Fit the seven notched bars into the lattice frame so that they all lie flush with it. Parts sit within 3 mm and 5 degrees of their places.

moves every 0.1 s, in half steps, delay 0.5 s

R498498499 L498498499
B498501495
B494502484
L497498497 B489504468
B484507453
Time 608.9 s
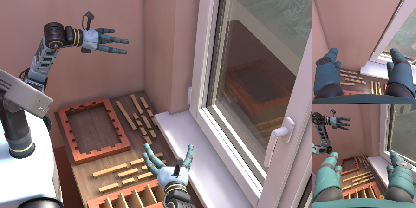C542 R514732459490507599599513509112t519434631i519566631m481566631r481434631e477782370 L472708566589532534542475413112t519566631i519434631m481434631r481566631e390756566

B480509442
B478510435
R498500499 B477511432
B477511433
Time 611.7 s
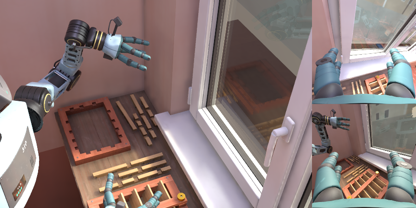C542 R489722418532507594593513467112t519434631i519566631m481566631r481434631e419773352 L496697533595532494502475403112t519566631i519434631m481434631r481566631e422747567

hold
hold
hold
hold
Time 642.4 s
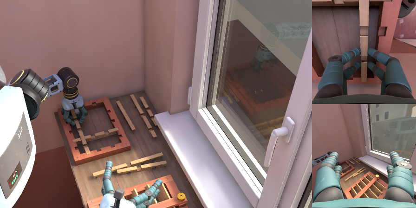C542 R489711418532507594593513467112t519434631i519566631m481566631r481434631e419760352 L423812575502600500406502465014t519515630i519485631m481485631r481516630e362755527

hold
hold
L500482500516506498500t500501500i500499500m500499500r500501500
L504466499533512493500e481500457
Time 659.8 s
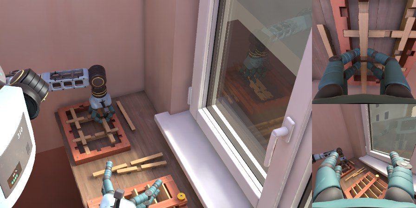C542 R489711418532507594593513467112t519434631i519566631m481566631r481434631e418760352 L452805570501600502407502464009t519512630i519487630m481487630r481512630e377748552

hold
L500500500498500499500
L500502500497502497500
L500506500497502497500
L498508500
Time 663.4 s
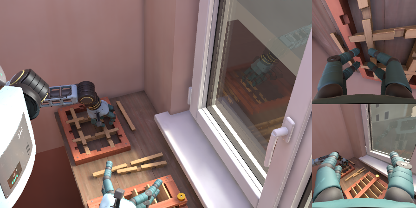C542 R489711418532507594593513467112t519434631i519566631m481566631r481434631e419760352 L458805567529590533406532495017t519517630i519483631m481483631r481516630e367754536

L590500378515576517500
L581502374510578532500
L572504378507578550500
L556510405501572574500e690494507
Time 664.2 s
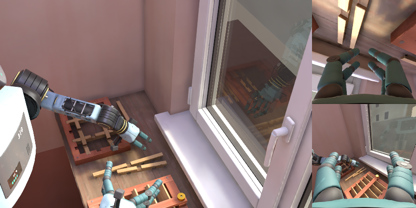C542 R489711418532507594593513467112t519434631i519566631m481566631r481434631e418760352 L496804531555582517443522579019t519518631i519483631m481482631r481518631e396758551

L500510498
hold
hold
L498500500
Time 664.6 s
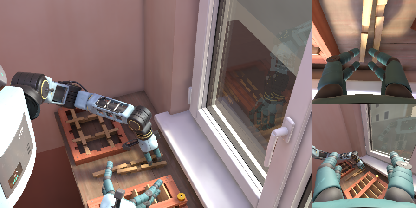C542 R490711418532507594593513467112t519434631i519566631m481566631r481434631e418760352 L504807517516599503471502596019t519518631i519482631m481482631r481518631e427757550

hold
hold
hold
L498506500500498500500
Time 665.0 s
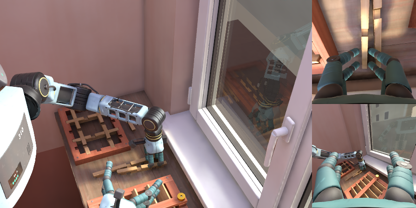C542 R489711418532507594593513467112t519434631i519566631m481566631r481434631e418760352 L504810516500600500477500597019t519518631i519482631m481482631r481518631e434757547

L499516502
L499524502
L498526500
L498522500
L498516499
L498508499
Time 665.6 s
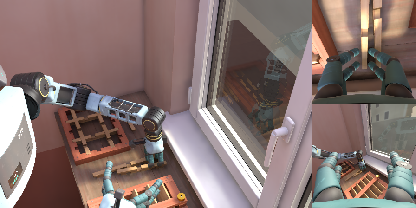C542 R489711418532507594593513467112t519434631i519566631m481566631r481434631e418760352 L504810517500600500477500597019t519518631i519482631m481482631r481518631e434757547

hold
hold
hold
L498500500t500496500i500504500m500504500r500495500
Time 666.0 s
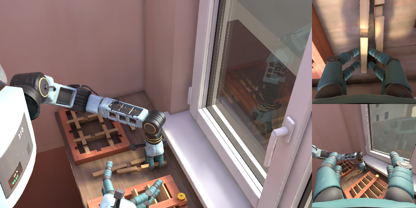C542 R489711418532507594593513467112t519434631i519566631m481566631r481434631e418760352 L505814517500600500476500597019t519518631i519482631m481482631r481518631e433758546

hold
Lt500495500m500504500r500495500
L498498499t500501500i500499500m500504500r500498500
L498496499t500489495i500517492m500518492r500482492
L498492499t500477487i500534479m500534479r500466478
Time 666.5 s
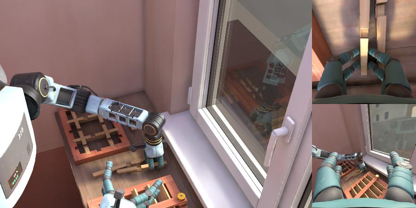C542 R489711418532507594593513467112t519434631i519566631m481566631r481434631e418760352 L505816517500600500476500597019t519518631i519482631m481482631r481518631e433758546

L498470500t500469480i500543466m500543465r500456464
L493446504500498500500i500542467m500542466r500457465
L465432524500496500500t500472482r500458466
L431432547500494500500
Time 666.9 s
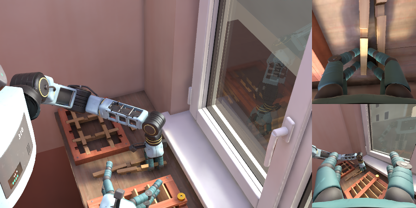C542 R489711418532507594593513467112t519434631i519566631m481566631r481434631e418760352 L505816517500600500476500597014t519515631i519484631m481485631r481515631e433758546

L402452567500492500500
L382472580500490500500e387446573
L375488584500492500500e369452554
L373494584500492502500e359466528
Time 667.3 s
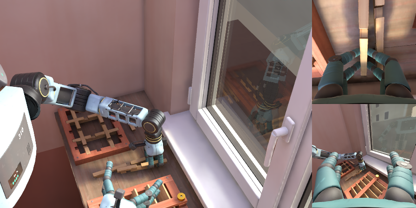C542 R489711418532507594593513467112t519434631i519566631m481566631r481434631e418760352 L504811517500600500476500597009t519512629i519487630m481487630r481512630e433757547

L375498584500492502500
L381502582500492502500
L404510568502492501500
L432518549502492501500
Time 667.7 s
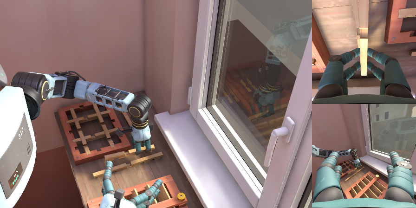C542 R489711418532507594593513467112t519434631i519566631m481566631r481434631e418760352 L490803527501600499471501596009t519512629i519487630m481487630r481512630e419749559

L463522526
L485520512
L495516503
hold
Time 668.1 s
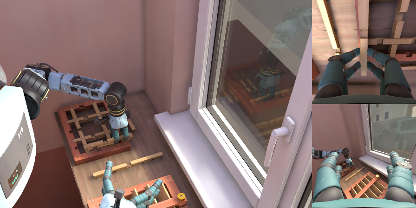C542 R489711418532507594593513467112t519434631i519566631m481566631r481434631e418760352 L469802541502600498467502594009t519512629i519487630m481487630r481512630e394745561

hold
L498500499
hold
hold
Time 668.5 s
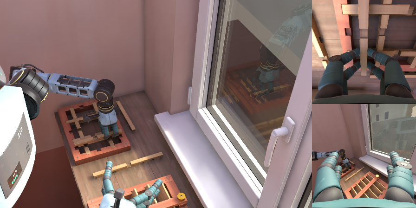C542 R489711418532507594593513467112t519434631i519566631m481566631r481434631e418760352 L460806548501600499464502593009t519512629i519487630m481487630r481512630e384744558

hold
L498500499
L498502500500502500500t500472484
L498506500
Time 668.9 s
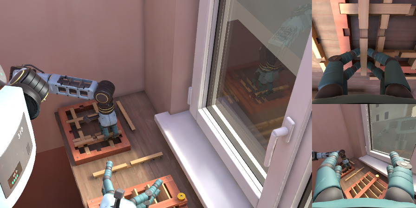C542 R489711418532507594593513467112t519434631i519566631m481566631r481434631e418760352 L460807548501600499464501593009t519512629i519487630m481487630r481512630e384744558

L500508500
L500510498
L500512498
L498512499
L498510499
L498510499
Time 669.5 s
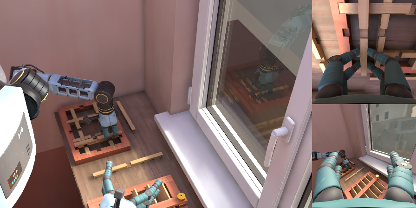C542 R489711418532507594593513467112t519434631i519566631m481566631r481434631e418760352 L460807548501600499465501594009t519512629i519487630m481487630r481512630e384744558

L498510499
L498512500
L498512500
L498512500
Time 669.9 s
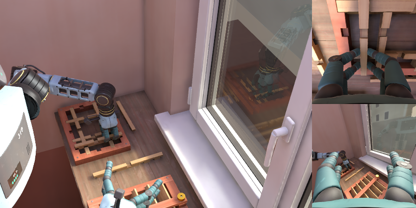C542 R489711418532507594593513467112t519434631i519566631m481566631r481434631e418760352 L461810548501600499465501594009t519512629i519487630m481487630r481512630e385745558

L498510499
L498508499
L498504499500500498500
hold
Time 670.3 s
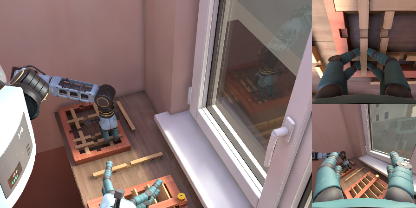C542 R489711418532507594593513467112t519434631i519566631m481566631r481434631e418760352 L461812548501600499465501594009t519512629i519487630m481487630r481512630e385745558

hold
hold
L498500499t500485493i500524487m500525486r500475486
L498498499t499500500i500500501m500499500r500500501
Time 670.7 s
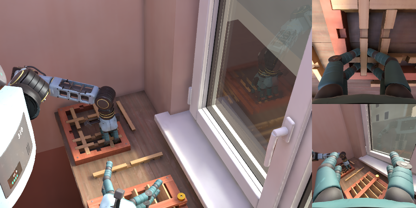C542 R489711418532507594593513467112t519434631i519566631m481566631r481434631e418760352 L460814548501600499465501594009t519512629i519487630m481487630r481512630e385745558

L498496499t500502500i500498500m500498500r500502500
L498494499t500504500i500496500m500496500r500504500
L498492499t500511501i500490500m500490500r500511500
L498488499t500513501i500488500m500488500r500513500
L500474498502488500500t500509501i500491500m500491500r500509500
L501460496502470500500i500496500
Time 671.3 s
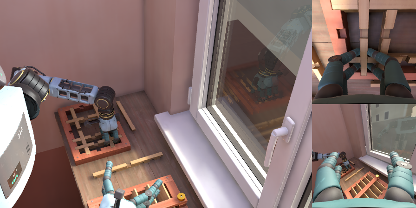C542 R489711418532507594593513467112t519434631i519566631m481566631r481434631e418760352 L460814548502600499465502594011t518513630i519486630m481486630r481513631e385745558

L507460488500438500500
L511468479500410500500
L519478468500390500500
L523486461500382502500
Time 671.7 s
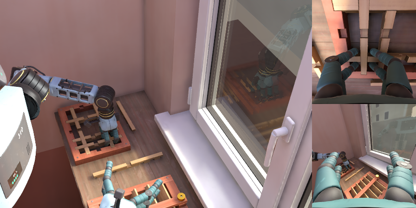C542 R489711418532507594593513467112t519434631i519566631m481566631r481434631e418760352 L460812548502600499465502594030t518523631i519477631m481477631r481523631e384745558

L528492456498380500500
L529496453498378500500
L531498451500378500500e544546464
L532498448500378500500e546524488
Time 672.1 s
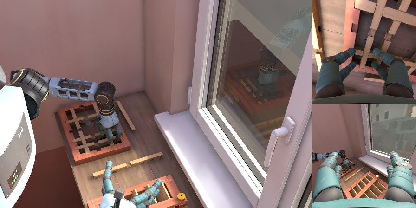C542 R489711418532507594593513467112t519434631i519566631m481566631r481434631e418760352 L462806546502600500437501578037t518527631i519473630m481473631r481527631e385748555

L532500448500380500500e548504510
L531500451498378499500e547498515
L529500451498378499500e546500511
L529498453498378499500e546504503
